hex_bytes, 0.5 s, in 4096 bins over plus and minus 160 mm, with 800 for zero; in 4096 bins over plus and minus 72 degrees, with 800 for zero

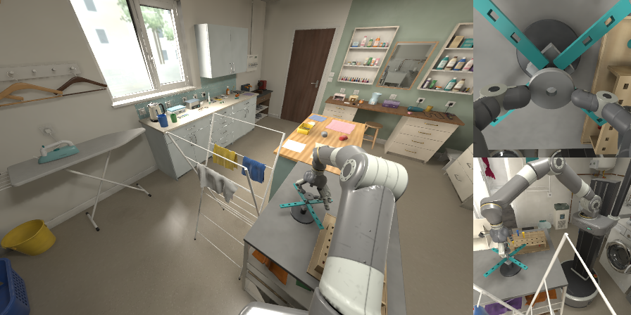R 420 709 611, 3 100 -3, 79 -4 -61, 45, tips 0 -36 158, 30 100 173, 0 32 161, -30 102 173. Base. Camera 1739, 0 58 81, 100 0 0

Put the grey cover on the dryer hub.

8097F186D800800800CE1800800800800800800800800800800800800800800800
